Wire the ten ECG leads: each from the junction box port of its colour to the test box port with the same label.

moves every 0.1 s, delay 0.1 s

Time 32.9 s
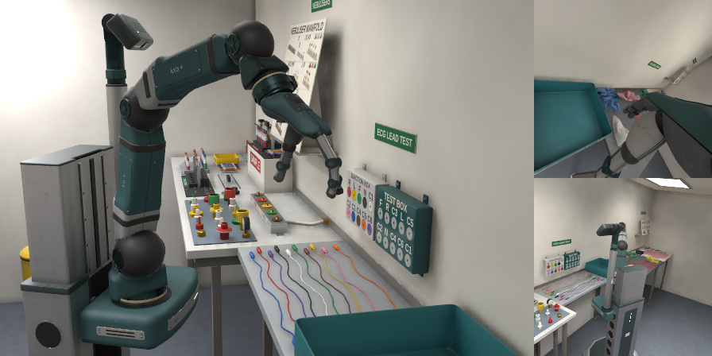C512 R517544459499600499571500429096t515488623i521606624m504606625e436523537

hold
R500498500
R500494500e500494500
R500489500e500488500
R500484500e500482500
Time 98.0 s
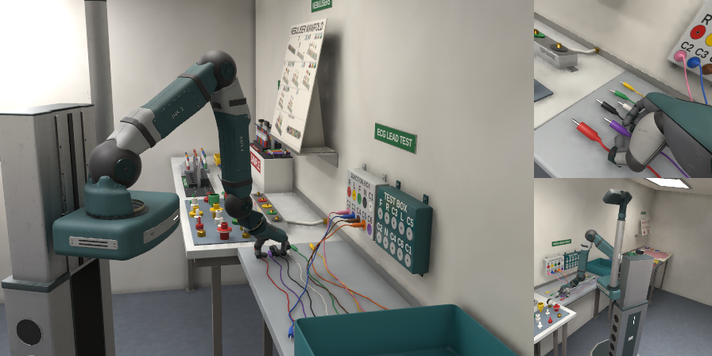C512 R501641629491595529595500530011t518529606i517565608m506543574e468505592

Ri501495500
Ri501495500
Ri500495500
Rt500502500i500495500
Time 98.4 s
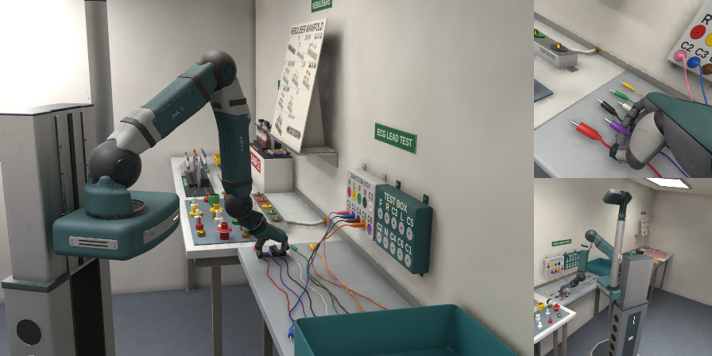C512 R501641629491595529595500530003t518533606i518559608m506543574e468505592

Rt500502500i500495500
Rt500500499i500498499
Rt500503498i501495497m500500498
Rt501507497i502493496m500500497
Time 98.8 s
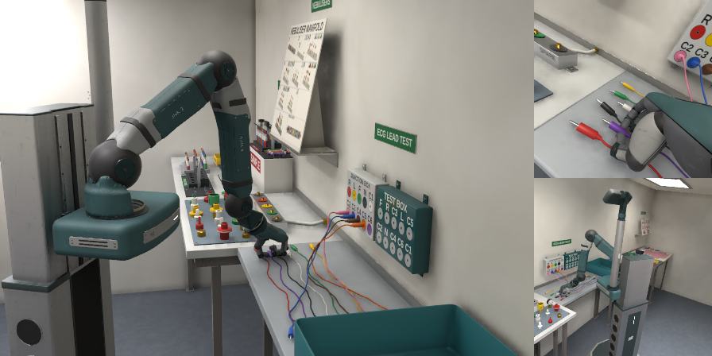C512 R501641629491595529595500530002t517533606i519557608m507543574e468505592

R500500499t501506498m500500497
R500491499t500503499i500497499m500500497
R500480499500501501500m500500497
R500467498501505504500m500500497
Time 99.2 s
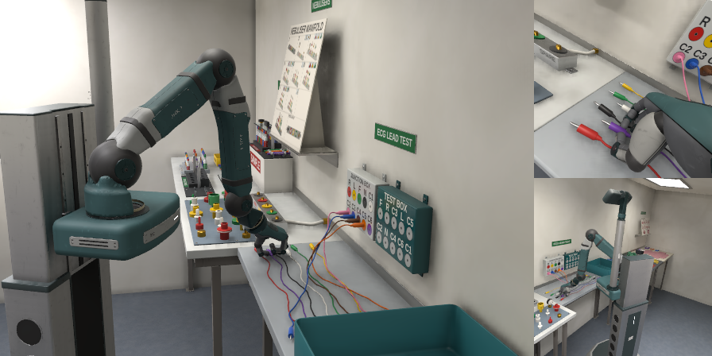C512 R501637629490595529596501529001t517534606i519556608m507543569e466502590

R501457495503509507500m500500497
R502453493503512509500i501496498
R502455492503514510500t501504498m500501498
R503459491504515510500i501495498m500501498
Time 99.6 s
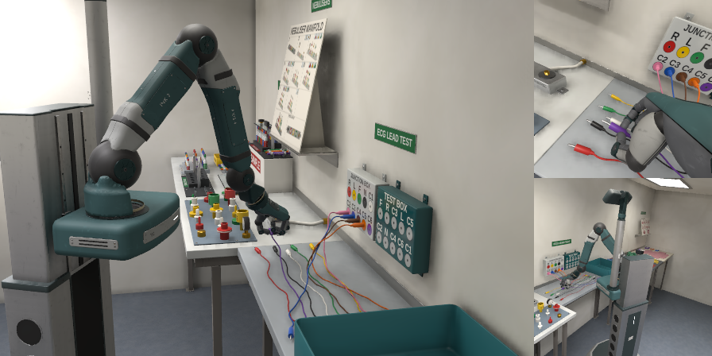C512 R501621627485593535598510516001t517534606i519556608m507543567e457490582

R504463490504515510500t501505498i501494497m500501498
R505467489503515510500t501506498m500501498
R506471489503515510500t501506497i501493496
R508474488503516509500m500500498
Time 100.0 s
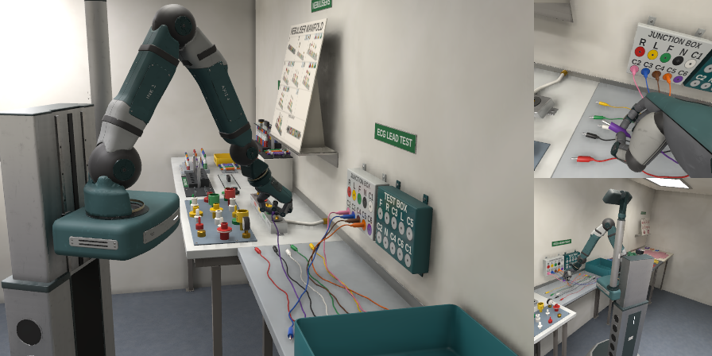C512 R503605623481588544597524494001t518535606i519556608m507545564e446480572

R510477487503516509500
R512481486503516508500
R514485485502517508500
R515488484502517508500
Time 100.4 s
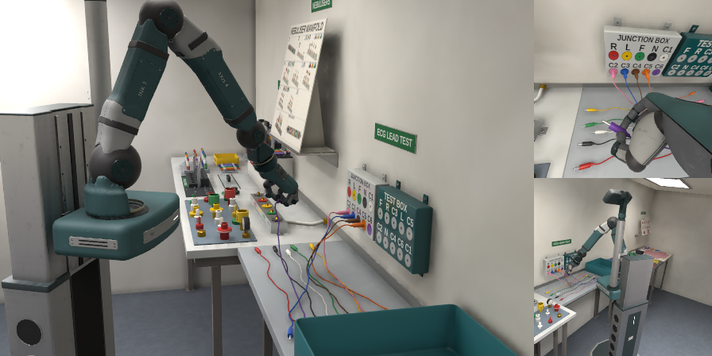C512 R507596618482584552589536473000t518535606i519556608m507545562e441476565

R518490484502517507500
R519493483502517507500
R521496482502517506500
R522498481502517506500
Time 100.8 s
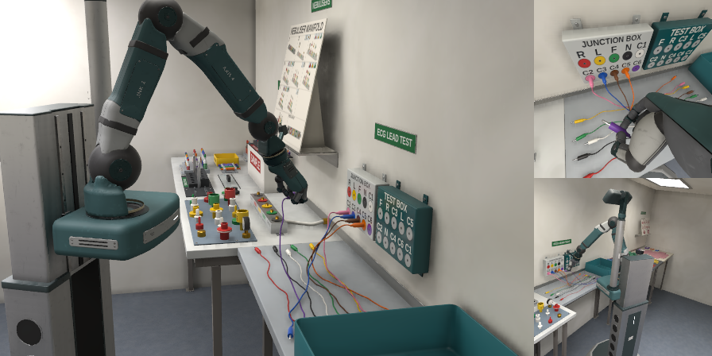C512 R515592612487580559575547453000t518535606i519556608m507545562e441476563

R522499481502517506500
R524500481502517506500
R525501480502517506500
R525503479502518506500
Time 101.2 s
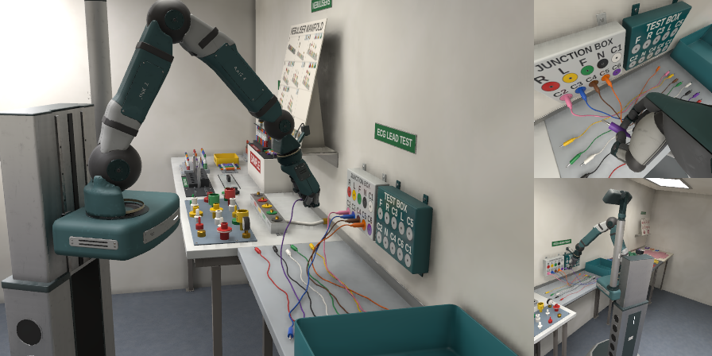C512 R525591605496577563556554437000t518535606i519556608m507545562e446478562

R526505479502518505500
R528510478502518505500
R530515478502517505500
R530522481501515504500
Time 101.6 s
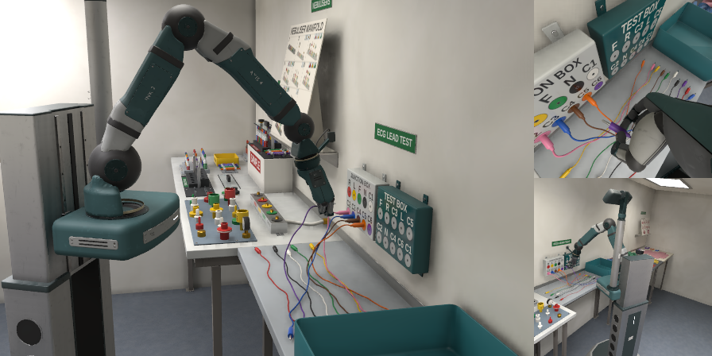C512 R538596595508575565530560426000t518535606i519556608m507545562e457483562

R528530483501512503500
R522530488501508502500
R516525492
R508514496500501499500
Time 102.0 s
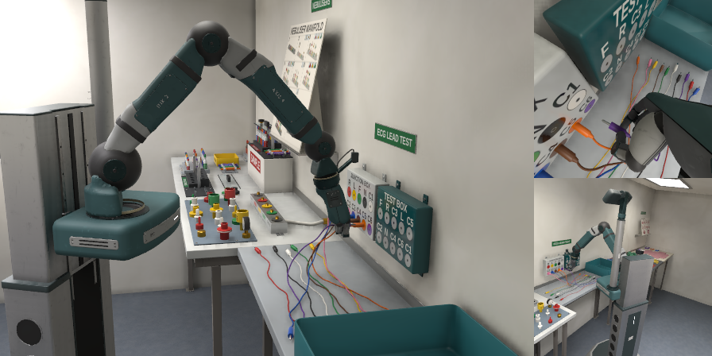C512 R548607591513575564519562424000t518535606i519556608m507545562e469491562

hold
R500500499
hold
hold
R504500499
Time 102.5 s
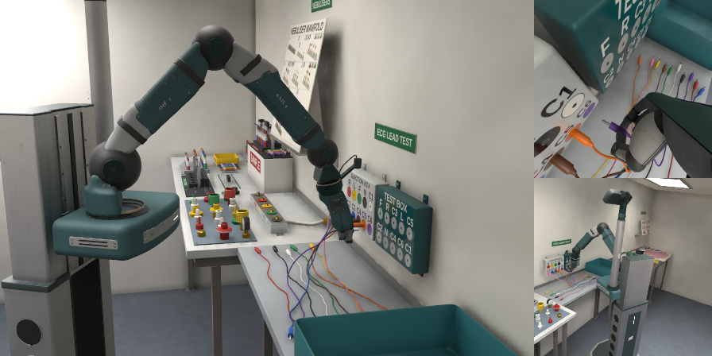C512 R549609590514575564519562424000t518535606i519556608m507545562e470492562

R508499499
R511499500
R511499501
R509499502
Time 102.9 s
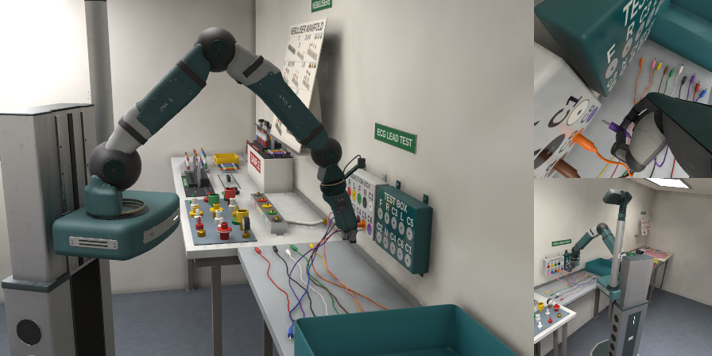C512 R552608590514575564519562424000t518535606i519556608m507545562e472494562

R507500502
R506500502
R505500501t500505499
R505500501500501500500
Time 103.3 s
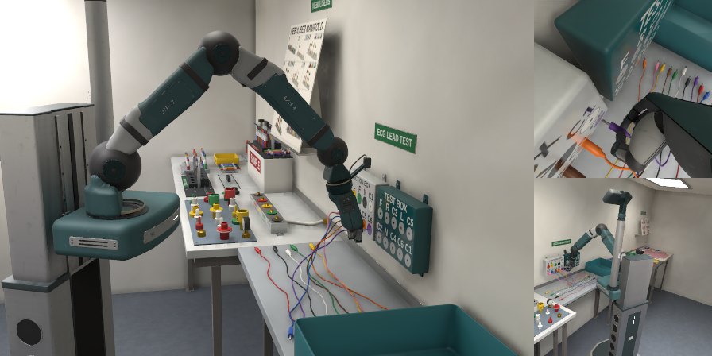C512 R555609591514575564519562424000t518535606i519556608m507545562e473495563

R504500501501503499500
R502500501
R501500501
hold
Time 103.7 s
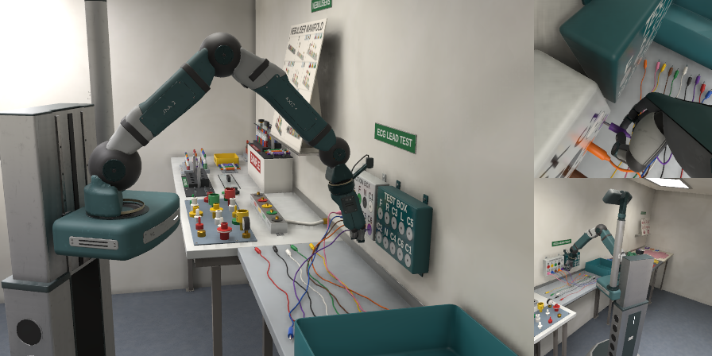C512 R557608591516575565518562424001t517534606i519555608m507545562e474496563

hold
hold
R501500501500501500500t501508496i502492495m500500501
R503500501501502500500t502514493i503487491
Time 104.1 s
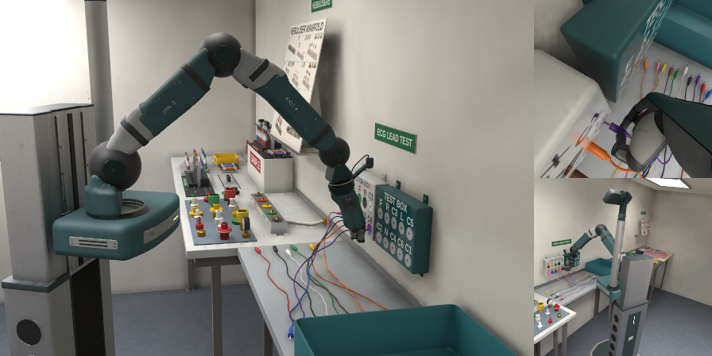C512 R557609591516575565518562424001t517534606i519556608m507545562e474496563

R505500502t503517490i504483488
R507500502
R508499502t503517491i504482488
R508500502
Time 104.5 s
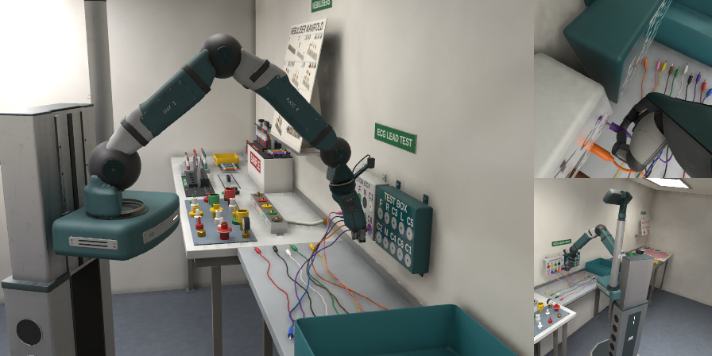C512 R558609592517574565516563424000t517535606i519555608m507545563e475497563

R508499502m500500499
R508499502
R509499503500500499500
R509500503
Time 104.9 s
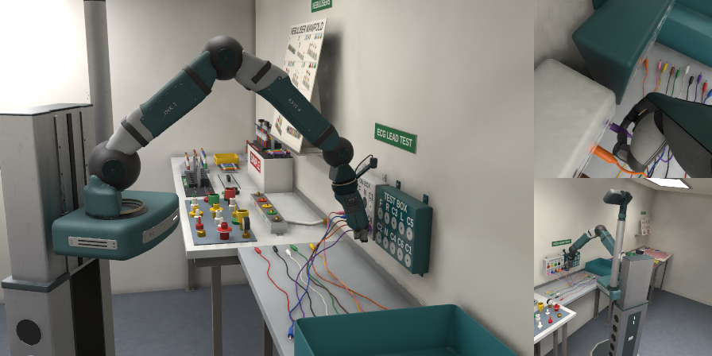C512 R560608592518574565516563424000t516536606i519555608m507545563e476498564

R507500502
R508500502
hold
Rt505518490i504483488
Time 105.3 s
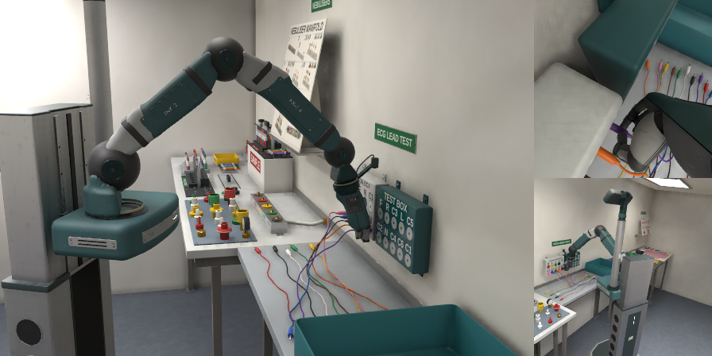C512 R560609593518574565516563424000t515536606i519555608m507545562e476498564

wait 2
R504500502t503509496i502491495
R502499500t500499500i500499500
R498494495t500498500i500502500
R493488489499498499500t500496500i499504499
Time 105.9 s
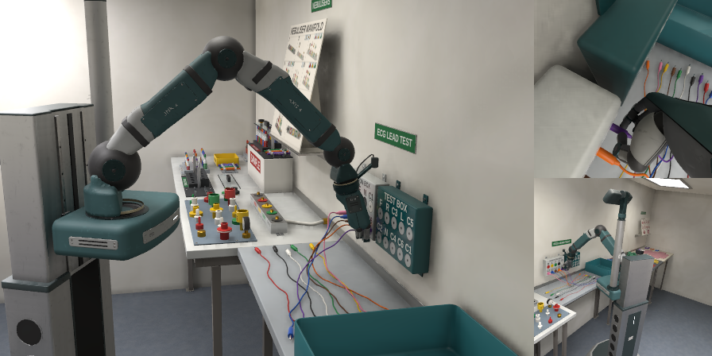C512 R560608592518574565516563424002t515534606i519556609m507545562e475497563

R486481482498494498500t500492501i499510499m500499503
R483478478497489497500t501495500m500499507
R484481477495486496500t502498500i499505500m500498507
R487485479495484495500m500500506
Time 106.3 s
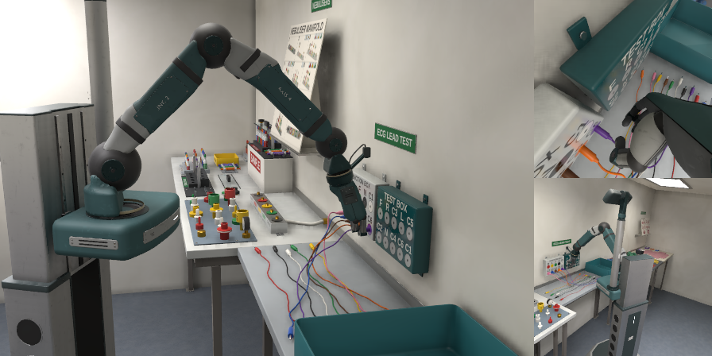C512 R555600584514576564527559424012t515528606i518565608m507543567e469491560

R489487479494484495500m500500505
R491489479494484495500t501500500
R492491478493484495500
R492492478493484495500m499500501
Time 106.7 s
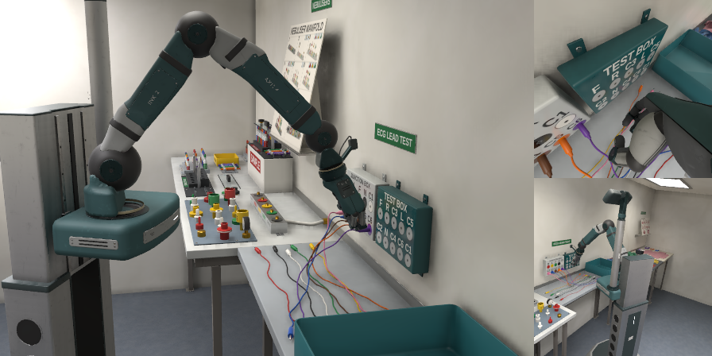C512 R550595574504581559552548429011t517528606i517566608m507543573e461484554

R493493477492485495500
R493494475492485495500
R494495473491485495500
R494496472491486495500
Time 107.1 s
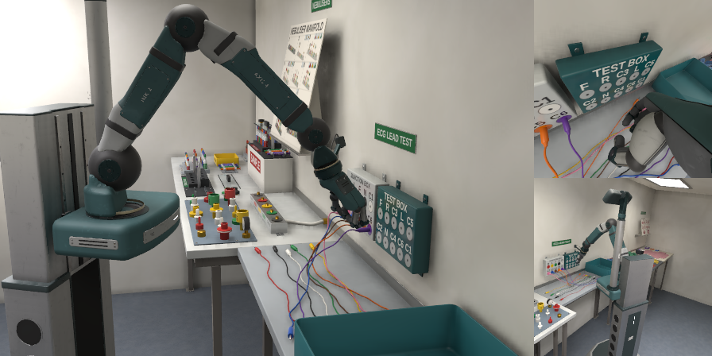C512 R546593563499587549570535438011t517528606i517566608m506543574e456481550

R494497471490486496500
R495498470490486496500
R495499470489486496500
R495500470489487496500
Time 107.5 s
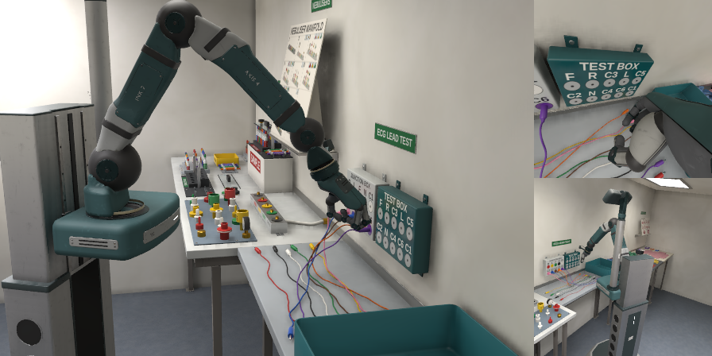C512 R545592552496593537583524449011t517528606i517566608m506543574e454480548

R496501469489487496500
R496502469488487497500
R496503469488487497500
R497505470488487497500
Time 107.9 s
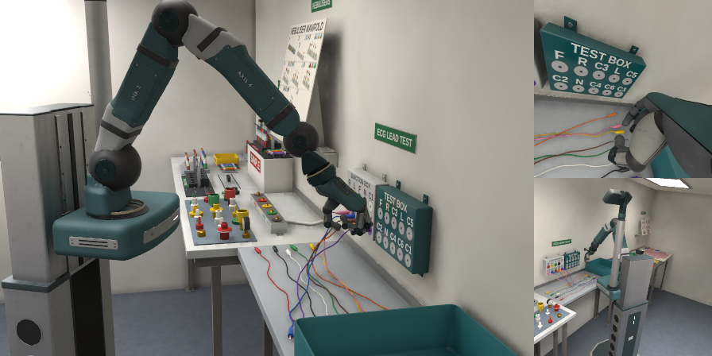C512 R543593539496598520592512463011t517528606i517566608m506543574e452479544

R497507470488488498500
R497509471487488498500
R498511473487487498500
R498513474487488498500
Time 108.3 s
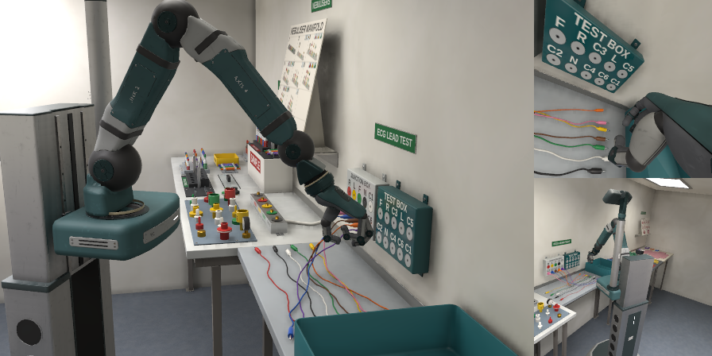C512 R542597525498600498598502482011t517528606i517566608m506543574e454480540

R499516475487488499500
R499518476487488499500
R500523478487488499500
R500529479487488500500
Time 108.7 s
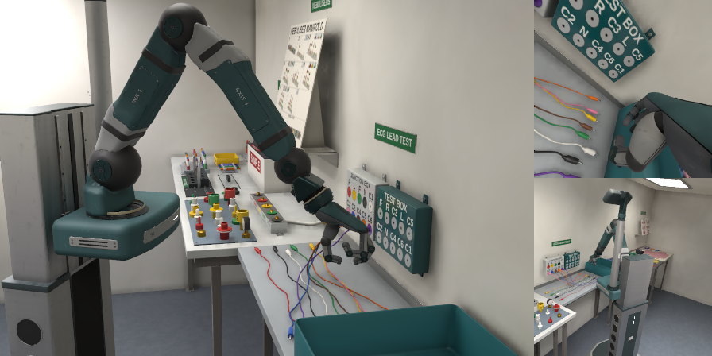C512 R542603516501598481600499498011t517528606i517566608m506543574e457483538

R500537481487489500500
R501544483488490499500
R501546488491492500500
R500544493494495500500
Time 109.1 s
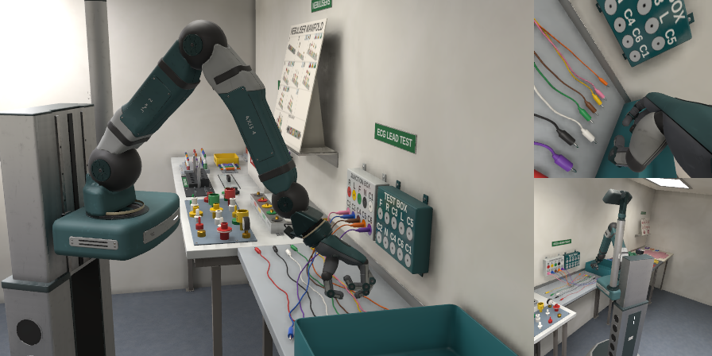C512 R542620508505593465599500514011t517528606i517566608m506543574e468491532

R500535497
R499525499499499499500
R499514500
hold
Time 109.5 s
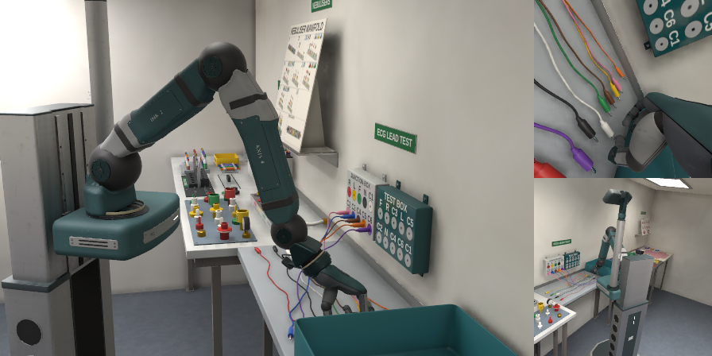C512 R542633506507592461598500517011t517528606i517566608m506543574e478502528

R500500500500500500500
hold
R501500500
R501505501
R501510501501501500500
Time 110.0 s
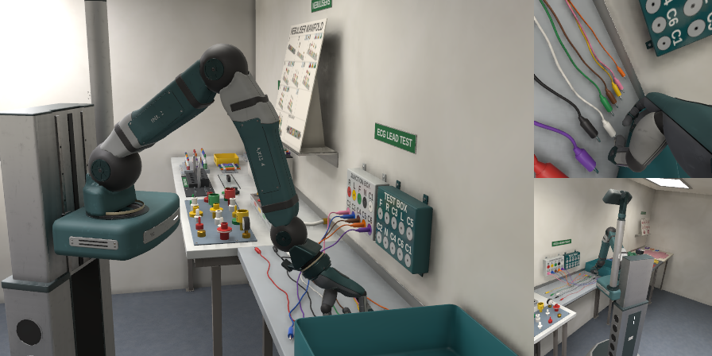C512 R543634506507592461598500517011t517528606i517566608m506543574e478503528

R501513501
R500513501
R500510500
R500507500
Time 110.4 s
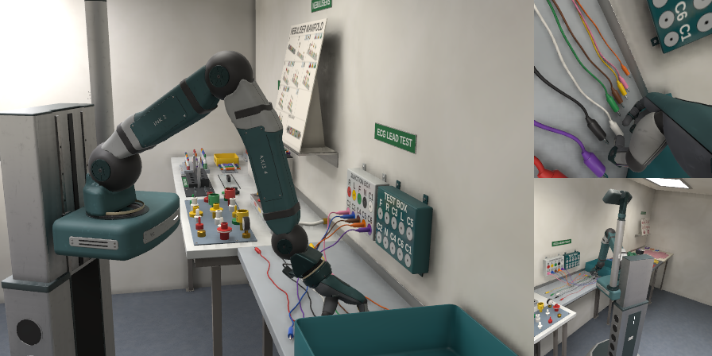C512 R543639507507592462599500517011t517528606i517566608m506543574e482507528

R500503502
R499501504500499500500
R499500505
R499500505500499500500
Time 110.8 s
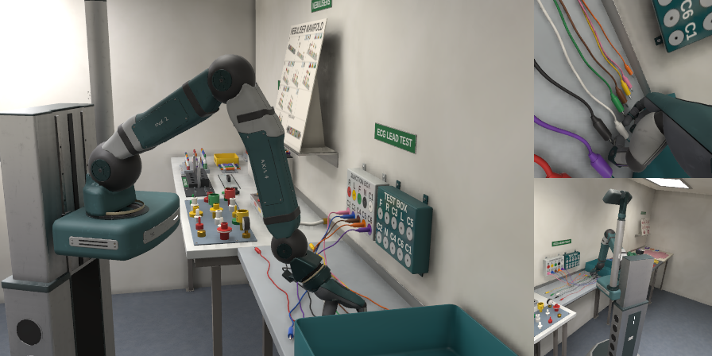C512 R543640507507592462599500517011t517528606i517566608m506543574e482508528

hold
hold
hold
Rt500505500i500495500
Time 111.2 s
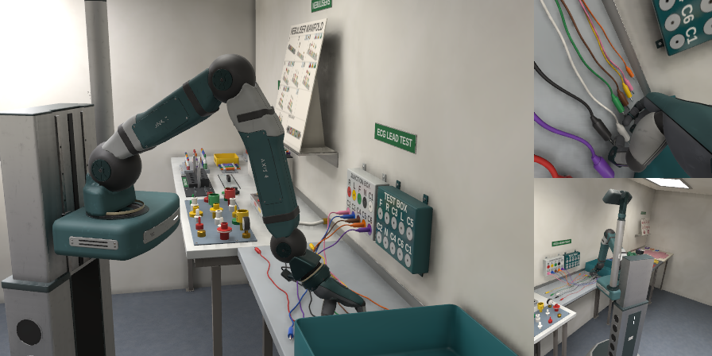C512 R543640509507592462598500518011t517528606i517566608m506543574e482507528

hold
Ri500495500
Ri500495500
Rt500501500i500495500
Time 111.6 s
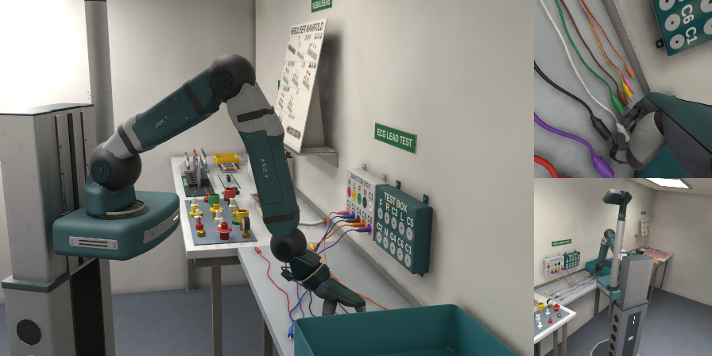C512 R543640509507592462598500518004t517533606i518561608m506543574e482507528

Rt500502500i500495500
Rt500503500i500495500
Rt501501499i501497499
Rt501508495i502491494m500501498
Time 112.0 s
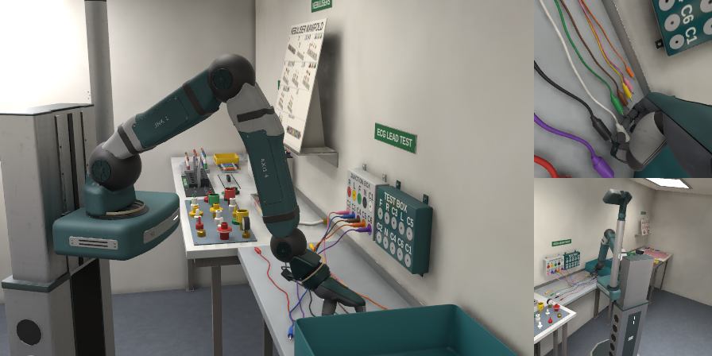C512 R543640509507592462598500518001t517534607i518557609m506543574e482507528

Rt502514491i503486490m501500497
R500499500t502515491i503486490m501500497
R500490500499499501500t501511494i502489493m500500497
R500479500498498502500t500507496i501492495m500500497
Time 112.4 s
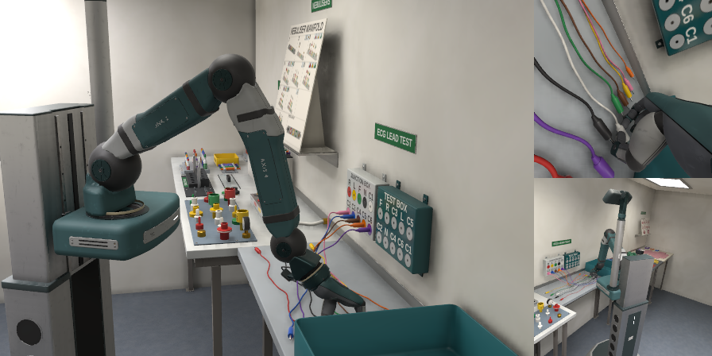C512 R542640509507592462598500518000t518535606i519557608m507543570e481506529

R500467501496494504500t500506497i501493496m500500497
R500461503494491506500m500500497
R500463503493489507500t501507496i502492495m500500497
R499468503492487508500m500500497
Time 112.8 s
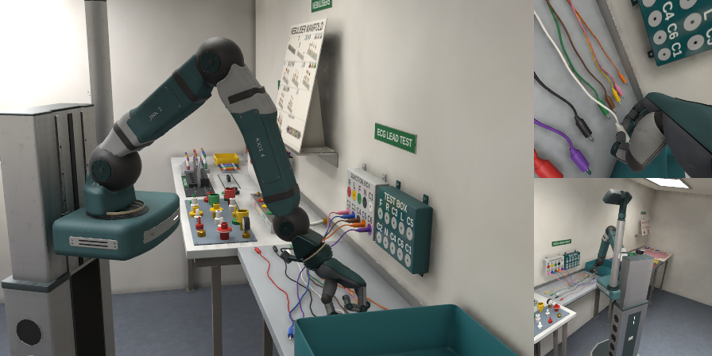C512 R542626509506590457596507528001t518535606i519557608m507543567e473495532

R499474504492486508500t501509495i502491494
R500479504493486508500t501511494i502489493m500501498
R500483504493486508500t500510495i501490494
R500485504493486508500t500506497i500493496m500501498
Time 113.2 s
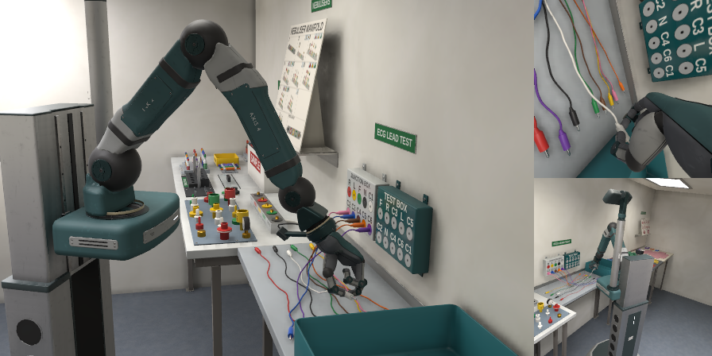C512 R542616510505586449588520543000t518535605i520556607m507544564e468490535

R501487505493485508500m500501499
R501490506493485508500
R501492506494485507500
R501493507494485507500
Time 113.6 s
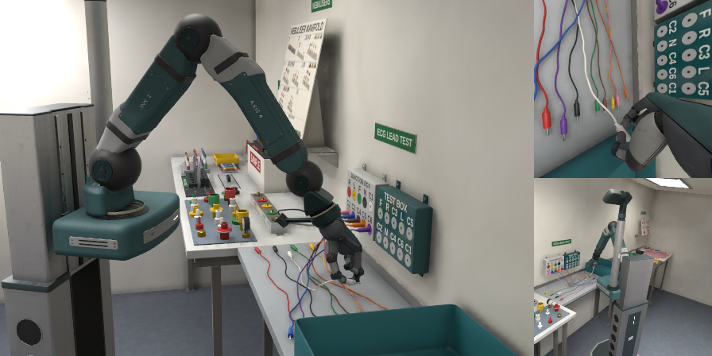C512 R542610512508580441573535558001t518535605i519557608m507545562e465488537

R502494508494485507500
R503495508495485507500t501508497i501491496
R504497509495485507500
R504498509495484506500
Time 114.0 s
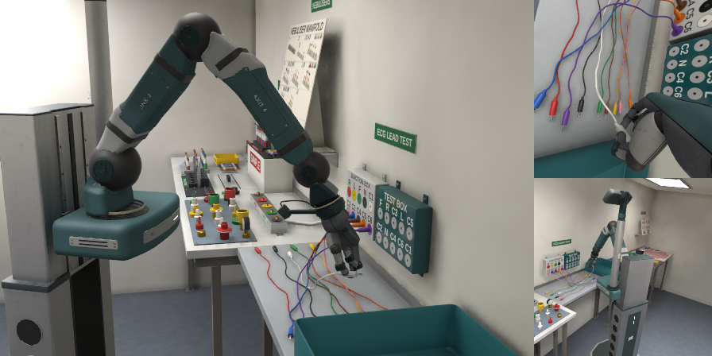C512 R544607516515576437552549570001t518535606i519556608m507545562e465487539

R505498509495484506500
R506498510495484506500
R508498511496484506500
R509498511496484506500
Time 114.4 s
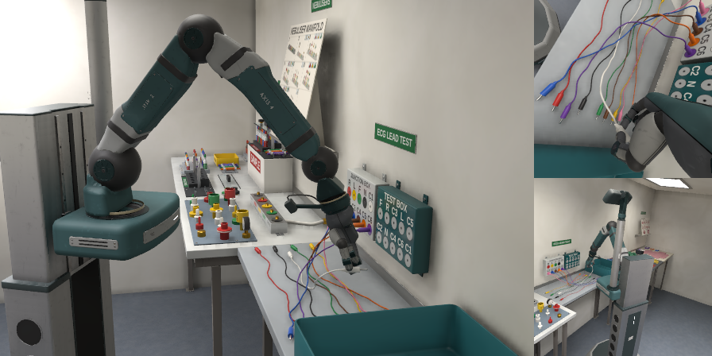C512 R546606519523573436532557576001t518535606i519556608m507545562e466488541

R512499511496484506500
R514499511496484505500t501509496i501491494
R518498512496483505500
R521499514497483505500t502511495i502489493
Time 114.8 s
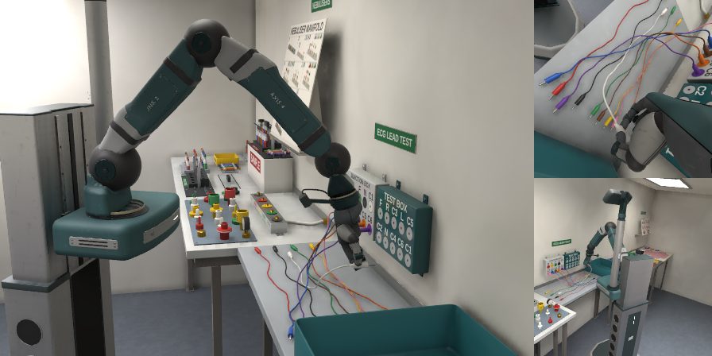C512 R551605524532571438509563577001t518535606i519556608m507545562e469490542

R525502515497485505500t501509496i501491494
R527505516498486504500t502511495i502489493
R524508515499490502500t502513493i503488492
R517509512499494501500t502515492i503486491
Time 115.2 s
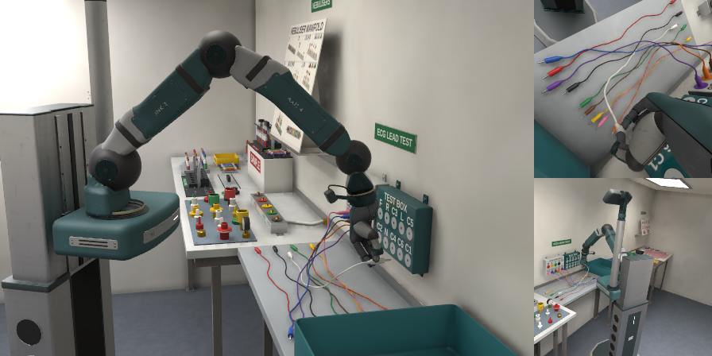C512 R563607531542571444485567573001t518535606i519556608m507545562e478498546

R509506507t502517490i504485489
Rt501516491i503485490
R500500500t501512494i503489493m500500499
Rt501508496i502492495
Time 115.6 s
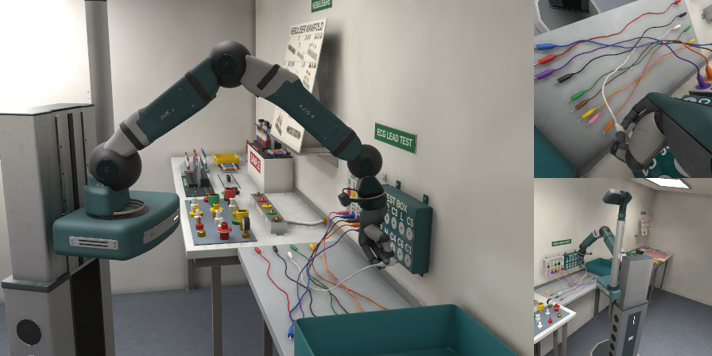C512 R566609534543571445482567572001t518535606i519556608m507545562e480501546

hold
Rm500500501
Rt500508496
hold
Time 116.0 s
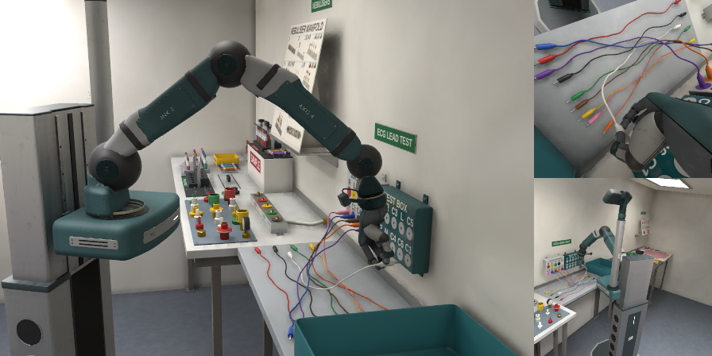C512 R566609534543571445482567572001t519535606i520556608m507545562e480501546

hold
R504499502
R508498503
R509498503
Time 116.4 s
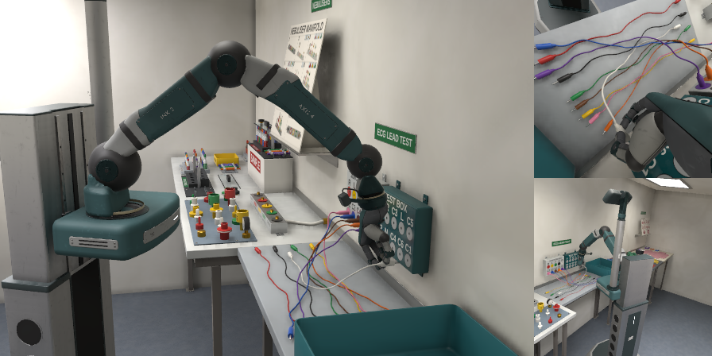C512 R567609534543571445482567572001t518535606i520556608m507545563e480501546

R507500502500500500500
R506500501
R505500501
R505499501500500499500
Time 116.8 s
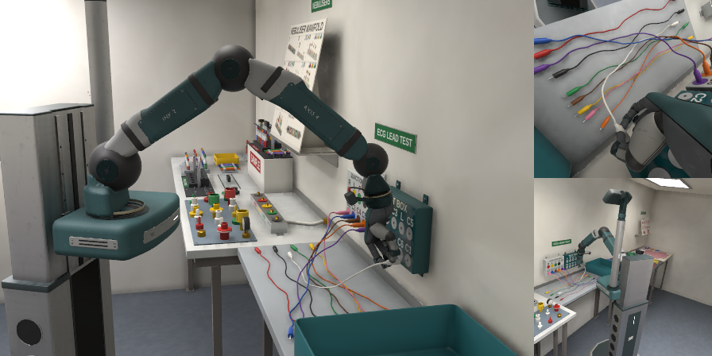C512 R570608535543571445482567572001t518535606i520556608m507545563e482503547

R504500501
R502500501
R501500501
hold
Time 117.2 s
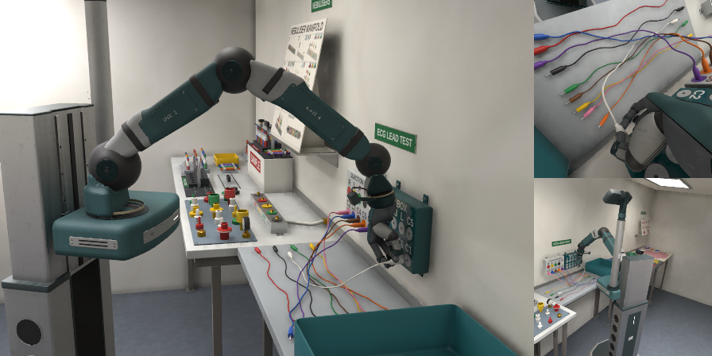C512 R572608536544571445482567572001t518535606i520556608m507545563e482504547

Rt501510495i501490493
R501500500t501513493i501488491
R502500500500501499500t501515492i502486490
R503500501t501516491i502485489
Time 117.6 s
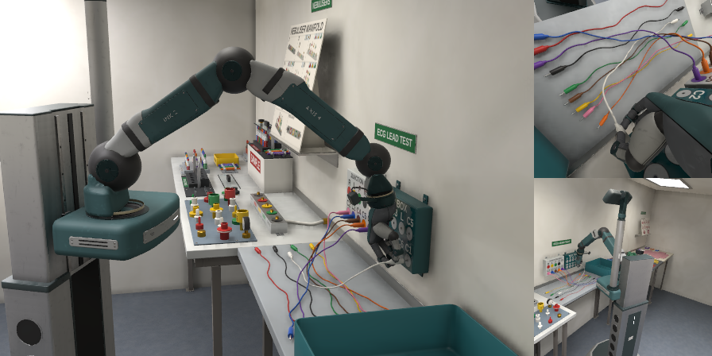C512 R572608536544571445482567572001t519535606i520556608m507545563e482504547

R504500501t501518489i501483488
R506499501i502483488
R507499501
R506499501
